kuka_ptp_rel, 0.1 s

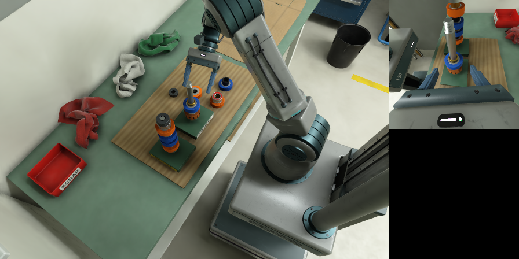R joints 5 35 -38 113 50 91 16, 427 -95 976, -5 77 -63, 100 7 0, 77. Torso joints 509. Base. Camera 142 404 1693, 26 -42 -87, -89 -44 -6

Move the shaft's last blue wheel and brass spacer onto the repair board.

PTP_REL {A1 -0.57, A2 -0.05, A3 0.33, A4 0.94, A5 0.55, A6 -0.93, A7 -0.14}
